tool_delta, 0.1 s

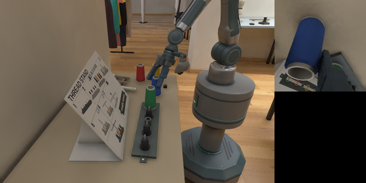R 102 481 878, -33 90 -30, 57 -6 -82, 72. Base. Camera 558, -1 51 86, 100 2 0

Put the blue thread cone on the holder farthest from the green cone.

R500500503500500500500
